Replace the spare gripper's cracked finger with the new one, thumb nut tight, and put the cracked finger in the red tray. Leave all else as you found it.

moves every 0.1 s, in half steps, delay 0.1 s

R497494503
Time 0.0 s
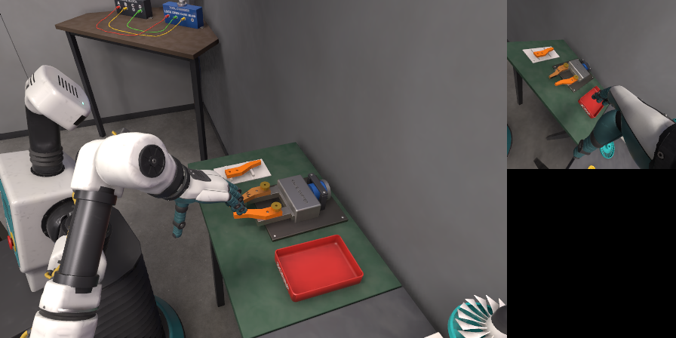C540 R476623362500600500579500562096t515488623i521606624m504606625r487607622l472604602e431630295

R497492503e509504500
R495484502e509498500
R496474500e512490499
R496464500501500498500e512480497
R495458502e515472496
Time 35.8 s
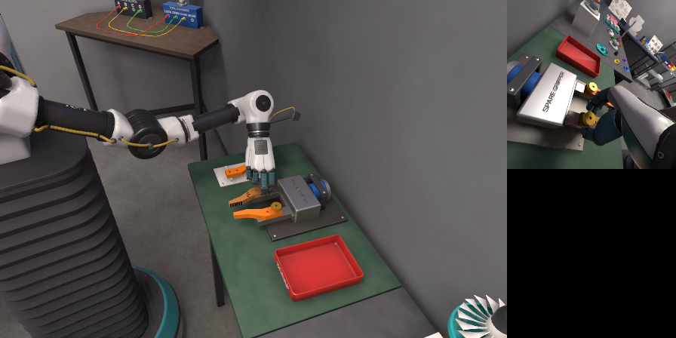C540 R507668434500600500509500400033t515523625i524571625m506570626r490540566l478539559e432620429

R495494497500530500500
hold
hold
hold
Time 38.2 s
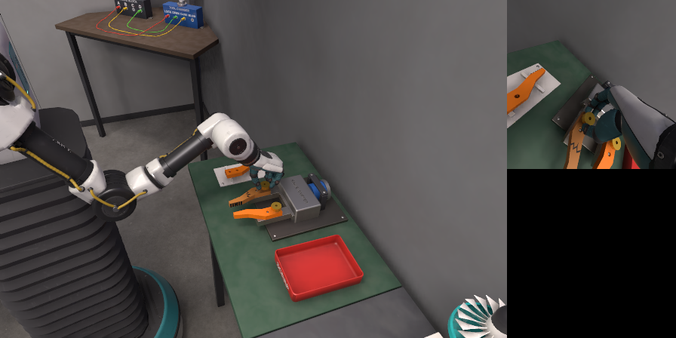C540 R507668434500600499583500555020t516529624i524564625m506563625r490541557l478541552e415646400

R499496502501380503500m500493497r499502499l500501499
R497496501501382503500
R497496501501388503500
R497496501502396501500
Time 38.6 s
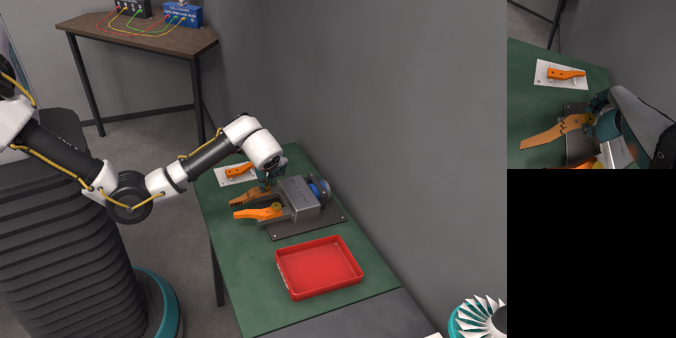C540 R507668434500600499516501599020t516529624i524564625m506563625r490543556l478542551e429638391

R497496501501406503500
R497496501501420503500
R497496501499430502500
R497496503499446502500
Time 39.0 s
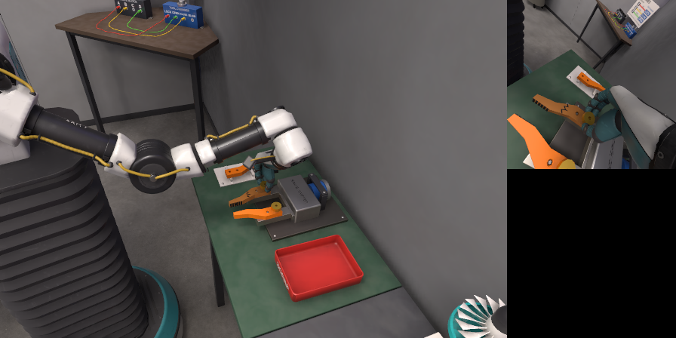C540 R507668434500600500455500589020t517529624i524564625m506563625r490543556l478542551e443622399

R495496502499470502500
Rt497517495
R496496500497498501500
hold
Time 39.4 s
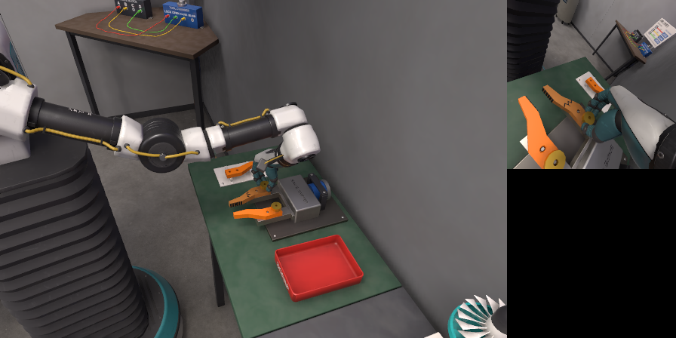C540 R508668434500600501439499580020t517529624i524564625m506563625r490543556l478542551e448612405

R495496502
Rt498510497i499495499m500496499
R495496502500504500500t500502500i500499500m500499500
R495496502500516500500t500498500i500502500m500502500
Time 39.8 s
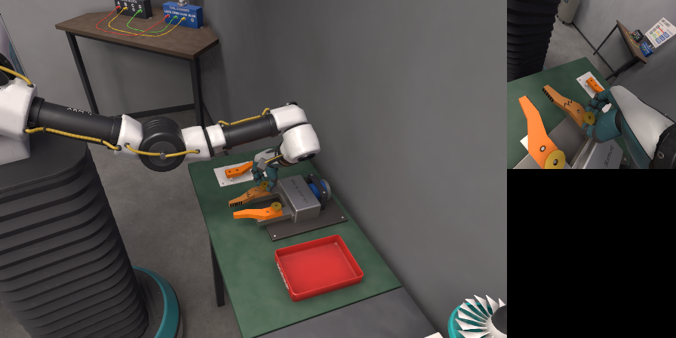C540 R508668434500600500439500579020t517529624i524565625m506564625r490543556l478542551e448612405

R496496500497538501500t500497500i500504500m500504500
R496496500497556501500t499495500i500506500m500506500r500499501l500499501
R494498499499576502500t498495500m500505500r500499502l501497503
R495498497500590500500t499497500i499502500r500498506l500499504
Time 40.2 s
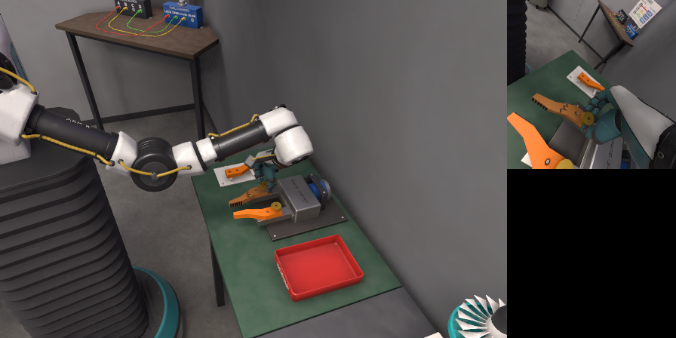C540 R508667434501600500459501591028t517525625i524569625m506568625r490543556l478542551e443622400

R496498500500602500500t499499500r500499504l501498504
R497496501500612500500l501499505
R497496503500618500500r500498503
R497496503501618498500r500498503l500501503
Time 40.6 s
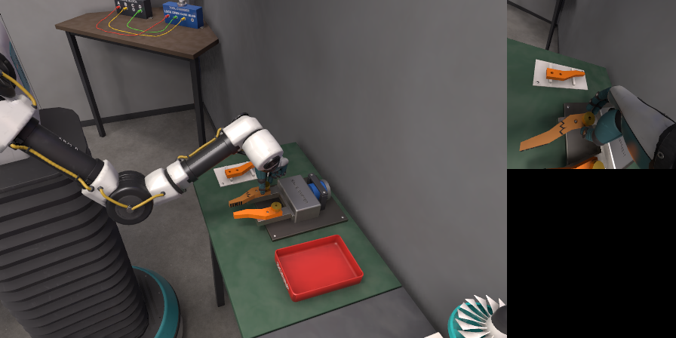C540 R507668434499600500537501593034t515522625i524571626m506571625r490541561l479539557e429638390

R497498503499616497500r500499503l500500502
R497498501498616499500
R499496502498616499500r500501501
R499498502497616501500r500501501
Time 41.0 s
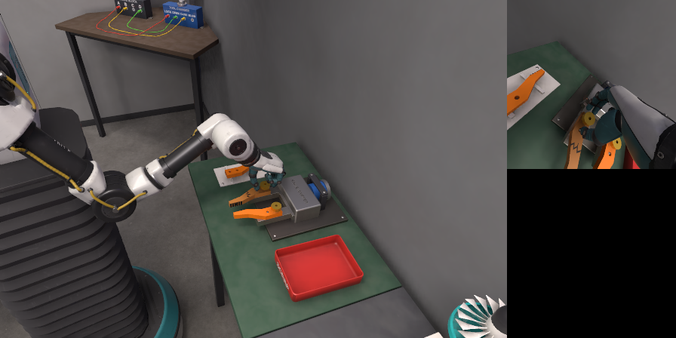C540 R507667434500600501593500536034t515522625i524571626m506571625r490539565l478539559e415646399

R498498504497618501500r500501501
R497496503496620500500
R497496503496620500500
R498496504496618500500
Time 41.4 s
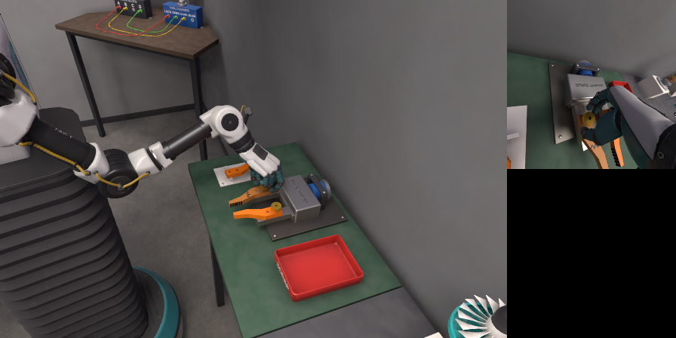C540 R507668434500600501589501455034t515522625i524571626m506571625r490540566l478539559e412644416

R499496502497616501500
R497494503497610501500
R497494501497602501500
R496494500497588501500
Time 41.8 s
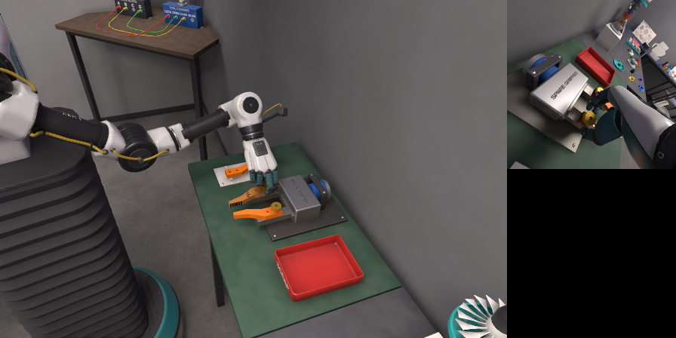C540 R507668434500600501531501405034t515522625i524571626m506571625r490540566l478539559e423631426

R496494500500576500500
R496494500500558500500
R496492498500532500500
R496494498500510500500
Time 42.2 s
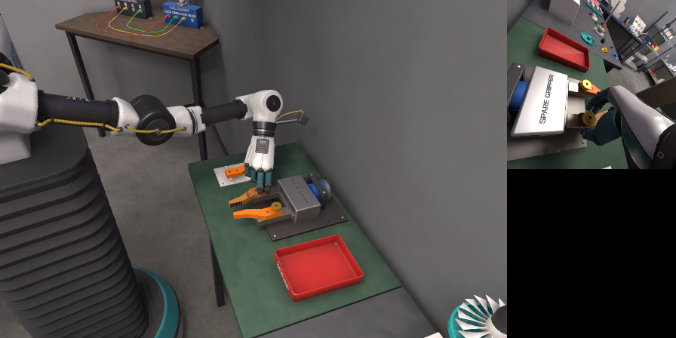C540 R507668434500600500483500401034t515522625i524571626m506571625r490540566l478539559e436613430

hold
hold
R497496503500496500500t500507500i500495500m500495500
R497496501500494500500
R496496500500492500500t500506500i500494500m500495500
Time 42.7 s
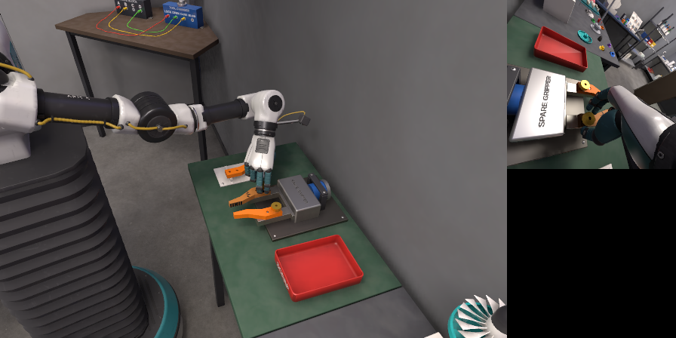C540 R507668434500600500482500402033t515522625i523571626m506570625r490540566l478539559e437611430

R496496500500492500500t500506500i500494500m500495500
R497496501500492500500t500502499i500499500m501500500
R497496501500488500500t500508498i500497499m500498499
R497498501500466500500t500515495i499493497m500494497r500500497l501500497
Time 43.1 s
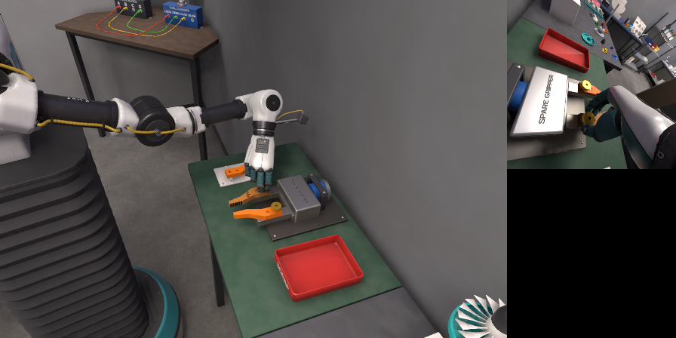C540 R507667434500600500488500401023t516528625i524566626m506566626r490540566l478539559e436614430

R497498501500438500500t501519494i499491497m500491496
R496496500500414500500r500500497
R496496500501402498500i498491498r500500497l501501497
R497496501501392498500
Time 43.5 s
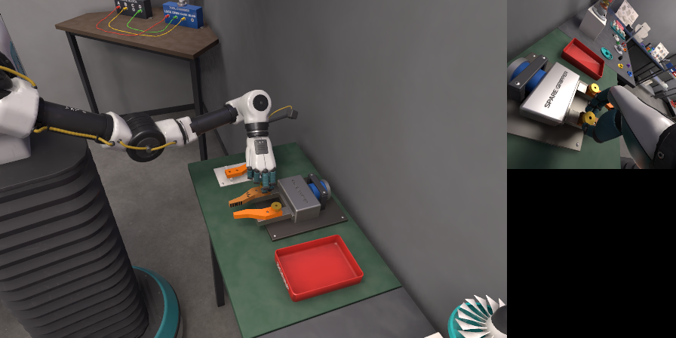C540 R507668434499600500526501403020t516530624i524565625m506565625r490540563l479539557e427627428

R498496499500386500500r500500497l500501498
R498496499498384499500r500501497l500500498
R498496499499384497500
R499496502501384498500i499491497r500501498l500501498
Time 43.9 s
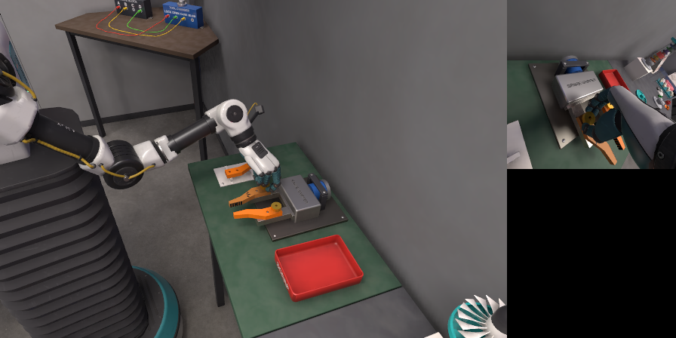C540 R507668434499600500581501441020t516529624i523565626m506565625r490540560l479540554e414641419

R499496502500384500500
R499496502500382500500
R499496502502382501500m500493498r500501499l500501499
R499496502502382501500
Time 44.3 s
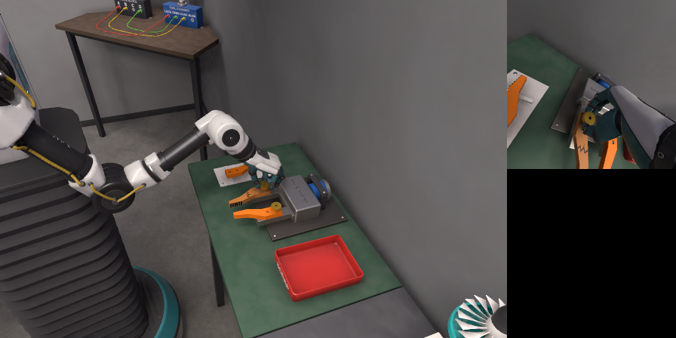C540 R507668434500600499598500519020t516529624i524564625m506564625r490541557l478541552e413647404

R499496502501384503500
R499496502501382503500t499518495r499501499
R499496502501384503500
R499496502503390503500
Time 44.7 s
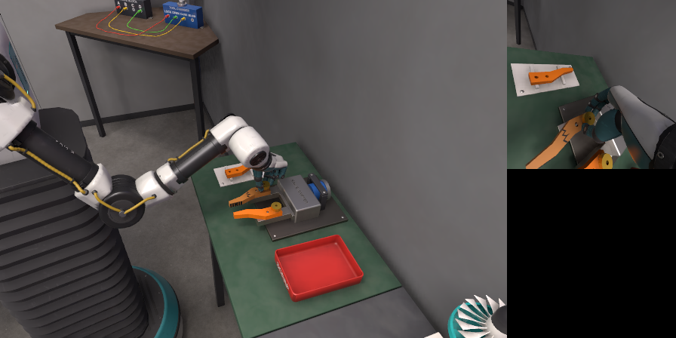C540 R507668434501600499553501585020t517529625i524564625m506564625r490542556l478542551e426641391

R497496503503396503500
R497496501501406503500
R497496503501418503500
R497496503499430502500
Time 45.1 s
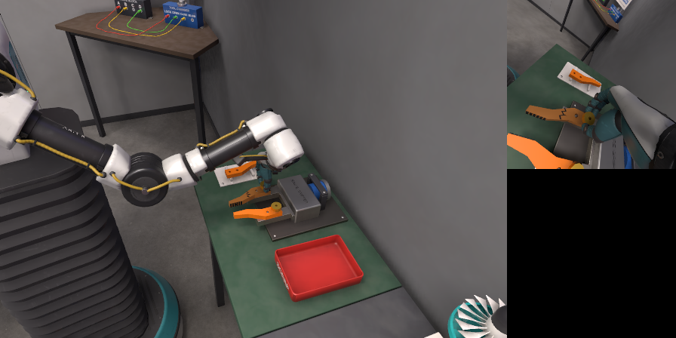C540 R507668434501600500473501596020t517529625i524564625m506564625r490543556l478542551e440626396

R495494502499450502500
R495494502499476502500
hold
hold
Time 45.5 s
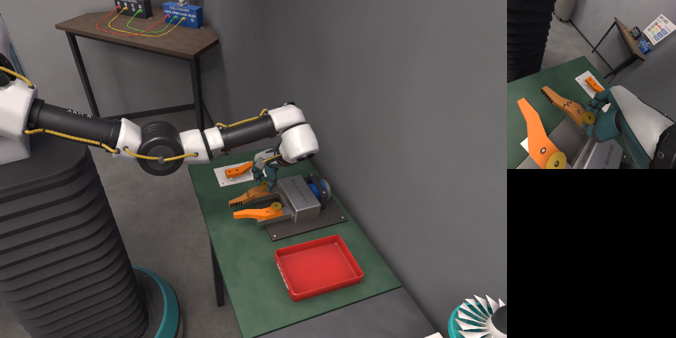C540 R508668434501600500441500581020t517529625i524564625m506564625r490543556l478542551e447614404

R495496502499504502500t498513496i499494498m500495498
R495496502499510502500t500504499i500498499m500499499
R497496503499530502500t500499500i500501500m500501500
R495496502500552500500t500497500i500503500m500503500
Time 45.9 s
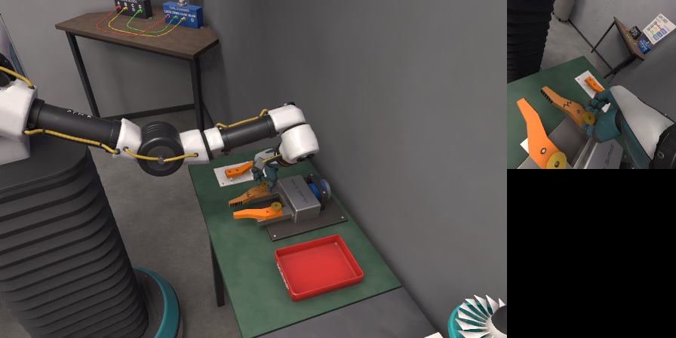C540 R507667434500600500443500582021t517529625i524565625m507564625r490543556l478542551e447615404

R496496500500572500500t500495500i500505500m500505500r500500501
R494496499499588502500t499495499i500506500m500505500r500498503l500500503
R496496500499600502500i500503500r500498506l501498505
R496498500500608500500t499499499r500499504l500499503
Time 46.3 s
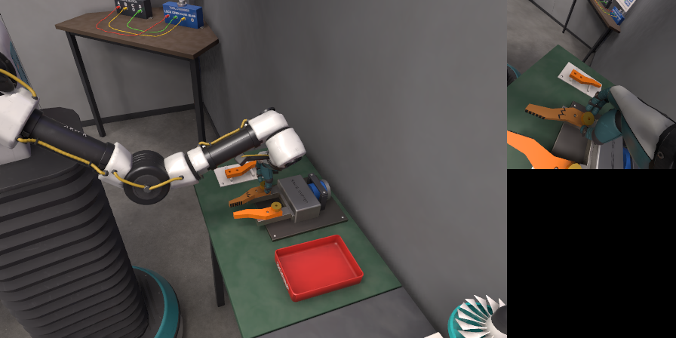C540 R508667434500600499486501599032t517523625i524570625m507569625r490542557l478542552e437630394

R496498500501614498500t499501500l501498504
R497498503501618498500r500500502l501499504
R497496503500618500500l501499503
R498496504500618500500r500500502l500500502
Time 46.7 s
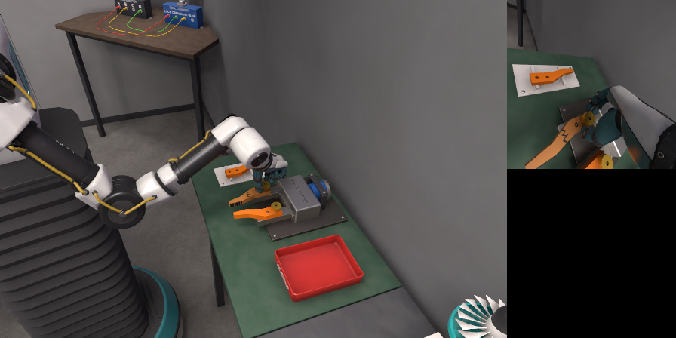C540 R507667434500600500560500580033t516522624i524571625m507570625r490541562l479539557e422643392

R498498504498618499500r500500502
R497498503496618500500r500500502
R497498501496616500500r500500502
R497496501497618501500
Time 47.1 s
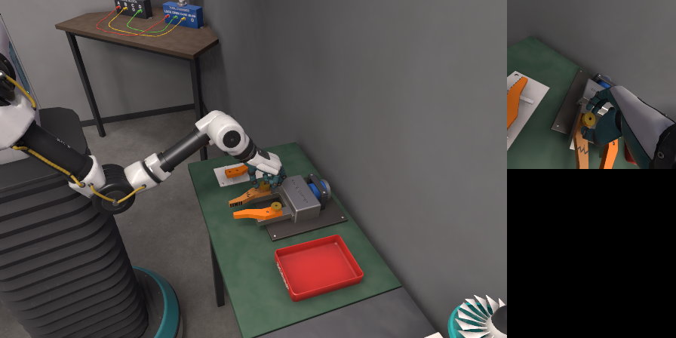C540 R507667434500600501600500509033t515523624i524571625m507570625r490541565l478539559e412646408

R497498503497616501500
R498496504496618500500
R498496504496616500500
R497494503497610501500
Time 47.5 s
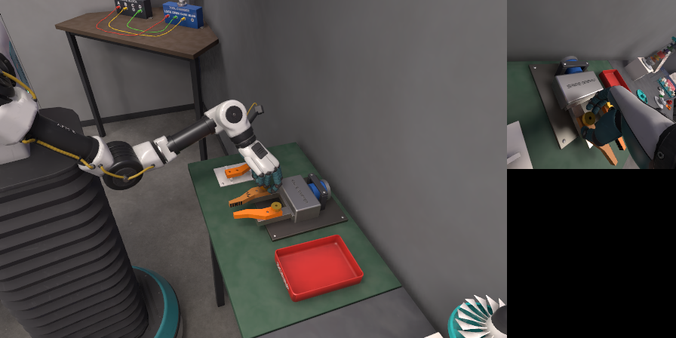C540 R507668434500600501574501433033t515523624i524571625m507570625r490541566l478539559e416639422

R497494501497604501500
R496494498498594499500
R496494498500580500500
R496494500500556500500
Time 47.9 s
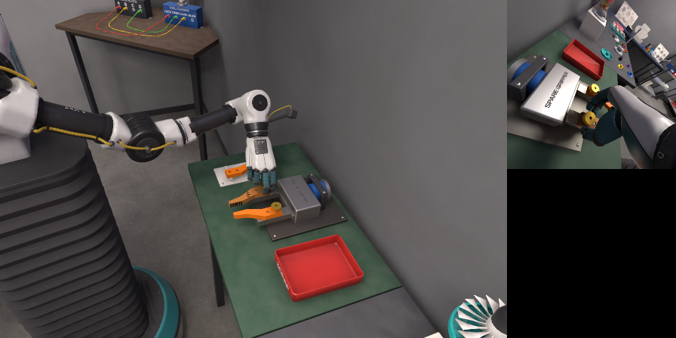C540 R507668434500600500510500401033t515523624i524571625m507570625r490541566l478539559e430622429

R496492500500528500500
R496496500
hold
Rm500499500
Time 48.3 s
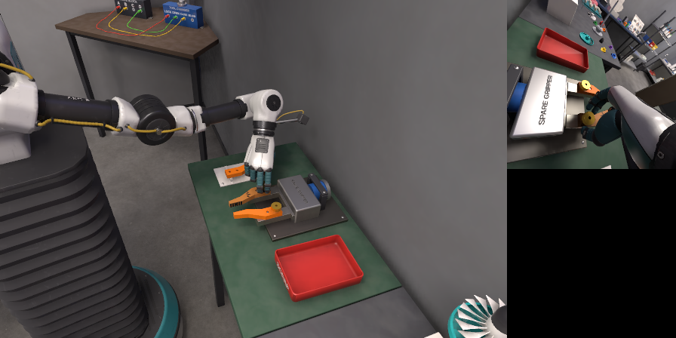C540 R507667434500600500485500401033t515523624i524571625m507570625r490541566l478539559e436613430

R497496501500498500500t500504500i499496500m500496500
R497496501500494500500m500496500
R497496501500492500500t499504500i500496500m500495500
R496496500500492500500t499504500i500496500m500495500
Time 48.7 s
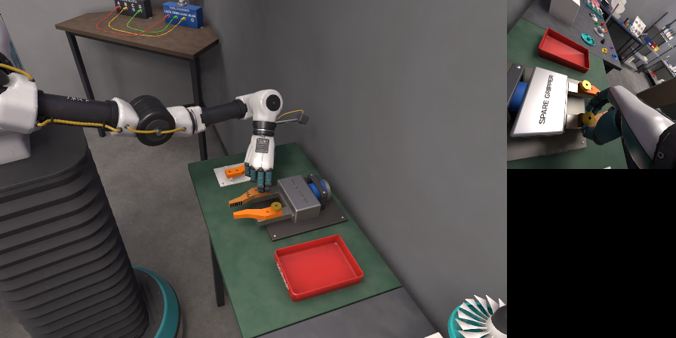C540 R507667434500600500487500401026t516526624i523568625m507567625r490541566l478539559e436613430

R496496500500494500500i500496500m500501500
R497496501500492500500t500499500i500496500
R497496503500474500500t500504499i500499500m500497499
R497498503500446500500t501511497i499496498m499493498r500500498l501500498
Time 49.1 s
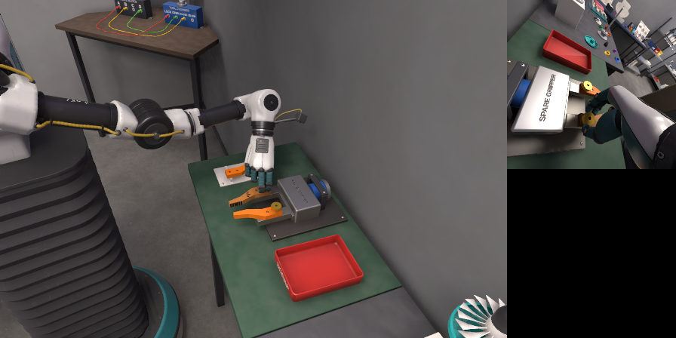C540 R507667434500600500493500400025t515527624i524565626m507567625r490541566l478539559e435616430

R495498502500420500500t501516495i499493497m499490497r500500497
R497498501500402500500t501516495i499492497r500500497l501500497
R497496501501392498500t500515496i499492498r500500497
R497496501501388498500r500500497l501500498
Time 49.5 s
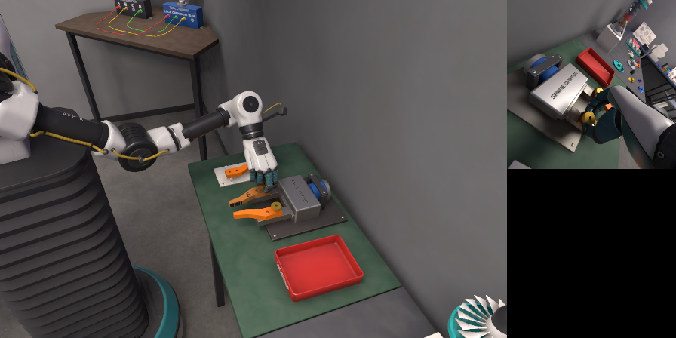C540 R507667434499600500549501413020t516530624i524565625m506565625r490541563l479539557e424631426

R498498499500386500500r500500497l500500498
R498498499498384499500t499514496r500500497l500500498
R498498499501384498500
R497498501501386498500t499515495r500501497l500501498
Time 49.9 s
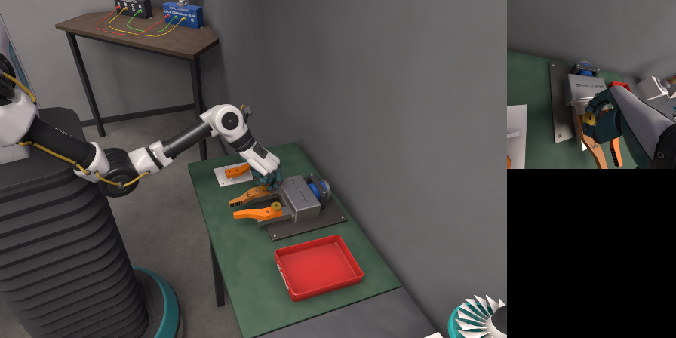C540 R507667434500600500597500475020t516529624i524564625m505564625r490540559l479539554e412643417

R500498500500384500500
R500498500500384500500
R499498502502386501500t499516495i499494498r500501499l500501499
R499498502501386503500
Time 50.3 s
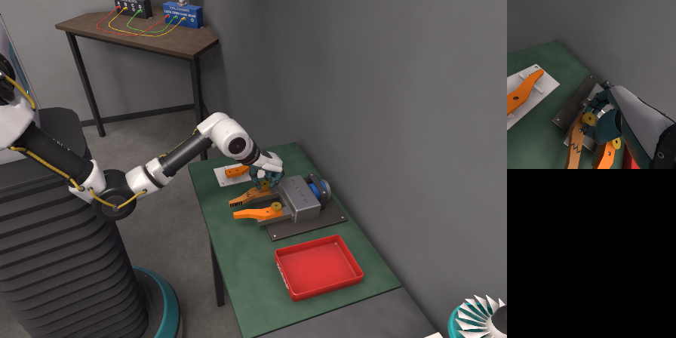C540 R507667434501600499585500553020t516529624i524563625m505564625r490541557l478540552e415646400

R500498500501384503500
R500496500501384503500i499495499r500501499l500501499
R499496502502386501500
R499496502502394501500
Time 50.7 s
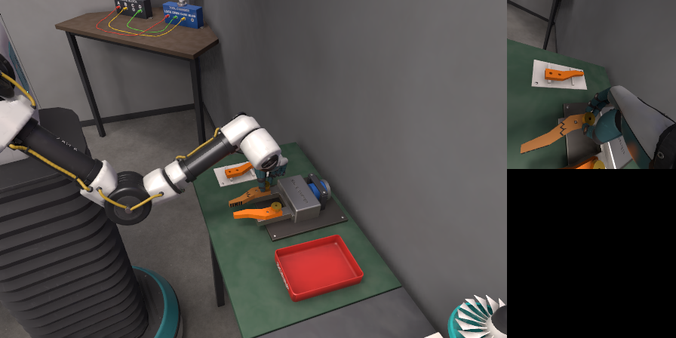C540 R507667434500600499520501598020t516529624i524564625m506563625r490542556l478542551e429638390

R499496502501402503500
R499496502501416503500
R497496501499428502500t497516495i499494498
R497496503499452502500
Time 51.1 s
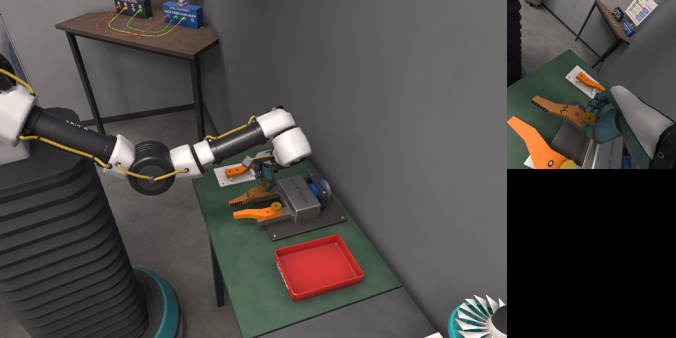C540 R507667434501600500462500593020t517529624i524564625m506563625r490543556l478542551e442623398

hold
hold
Rt495515495
Rt496513496m501494498
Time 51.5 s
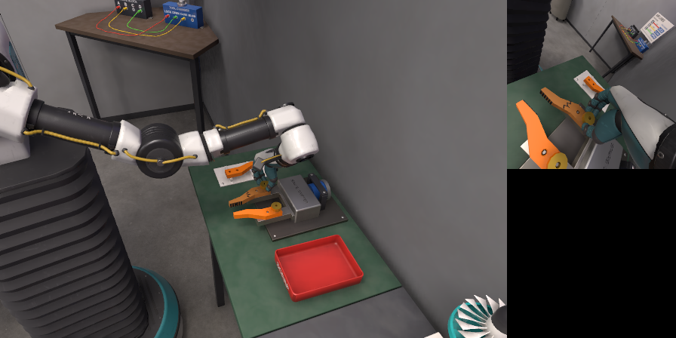C540 R507667434500600501444500583020t517529624i524564625m506563625r490543556l478542551e447615403

Rt499505498i500498499m500498499
R497496503497506501500t501499500i500501500m500501500
R497496501497528501500t501498500i500503500m499503500
R496496500500554500500t500496500i500505500m500504500
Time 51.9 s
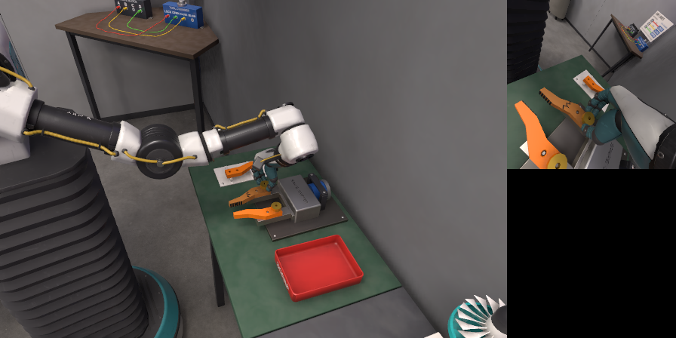C540 R508667434500600500446500584023t517527624i524565625m506564625r490543556l478542551e446615403

R494498499500574500500i500503500
R495496497500592500500m500502500
R496496500500604500500m500502500r500499502l500499501
R496498500500614500500t499500500i500501500m500502500r500497503l501498505
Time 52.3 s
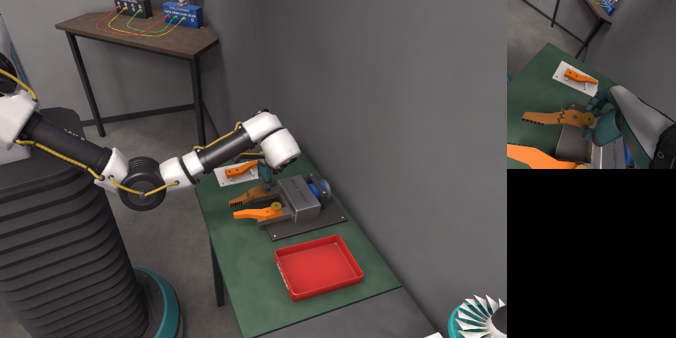C540 R508667434500600500499500600030t517524624i524569625m506568625r490543556l478542551e437630394

R497498503500616500500r500498506l500499503
R497496503500616500500t499499501r500499504l501499505
R498496504500614500500r500500503l501499504
R499498502498616499500m501501500r500500502
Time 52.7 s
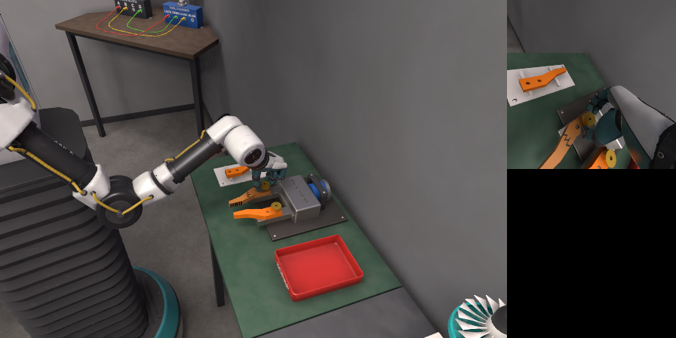C540 R507667434499600501572500570032t516523624i524570625m506570625r490540562l478540556e421643392

R497498501496614498500i499501501r500500502l500500502
R497498501496616500500r500500502l500500502
R497496503497620501500r500500502
R498496504497622501500r500500502
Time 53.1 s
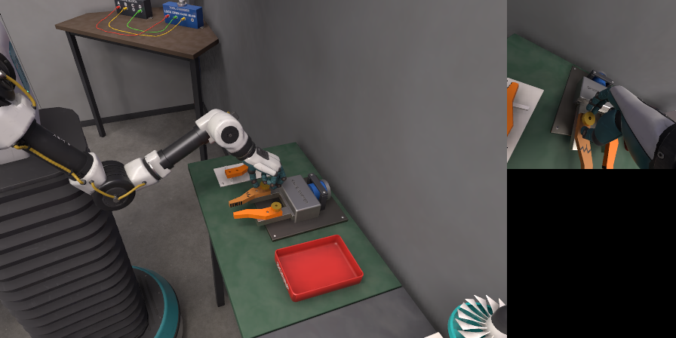C540 R507667434499600501600501496033t516523625i523571626m507571625r490540564l479539559e412646408

R498496504496622500500
R499496502496620500500
R497496501496618500500
R497494501497612501500
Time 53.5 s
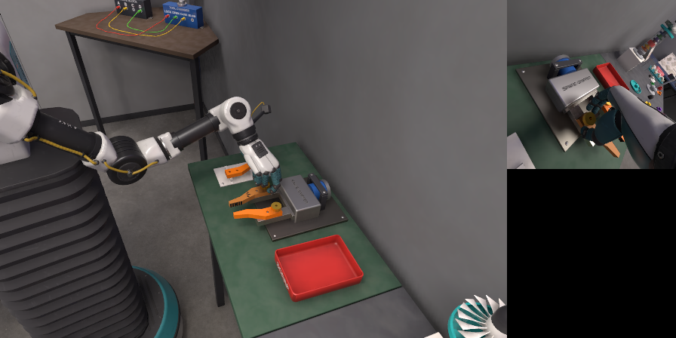C540 R507668434500600501563501422034t516523625i523571626m507571625r490540566l479539560e417638422

R496492500497602501500
R496492500497586501500
R496494500497550501500
R496494500500518500500
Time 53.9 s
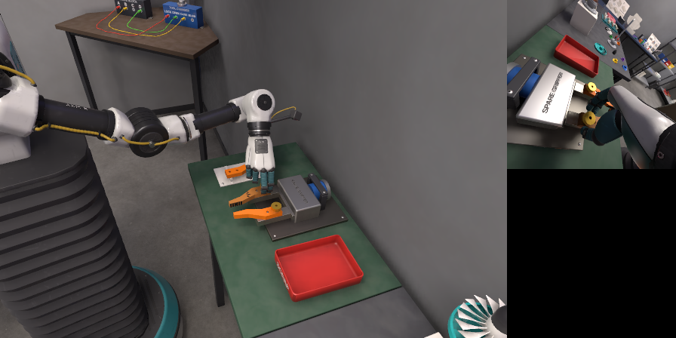C540 R507667434500600500501500400034t516523625i523571626m507571625r490540566l479539560e431621429

hold
hold
R497496501500496500500t499506500i500493500m500496501
R499498502500494500500
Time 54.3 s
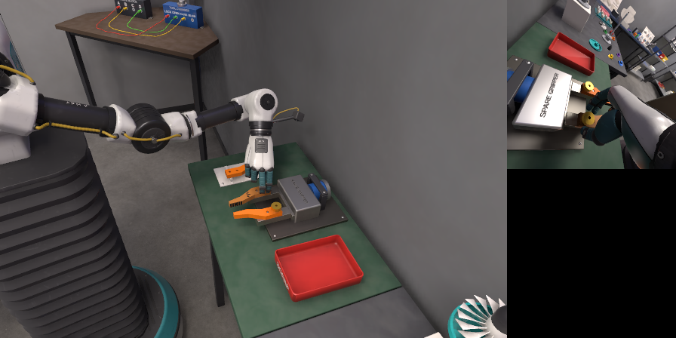C540 R507667434500600500499500400033t516523625i523571626m507571625r490540566l479539560e433619429

R497498501500492500500t500506500i500493500m500495500
R497496501500492500500t500505499i500498499m500494499
R497496501500492500500t500500499m500494499
R497496501500488500500t500504499i500495499m499498499
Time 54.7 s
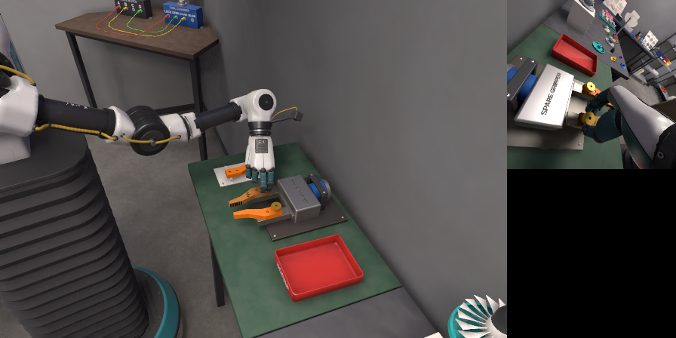C540 R507667434500600500504500400023t515528625i524566626m507566626r490540566l479539560e432620429

R497496501500462500500t501510497i499492498m499496498r500501498l500500498
R497496503500430500500t501514497i499491498m499495498r500500497
R497496503501402498500m500495498l501500497
R497496501501388498500t501515496i499491498m500494498r500500497
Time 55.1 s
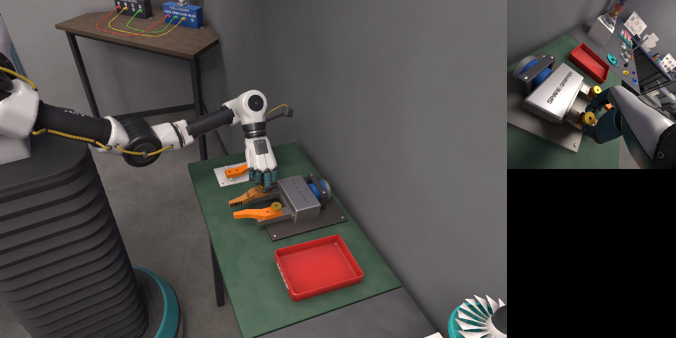C540 R507667434499600500537500407020t515529624i524564626m506565625r490540564l479539558e426627427

R496496500500382500500t501516495i498490497m500492497r500500497l501501498
R498496499500378500500t501517495r500500497l500500498
R498496499500376500500r500500497l500500498
R498496499501376498500i499490497l500500498
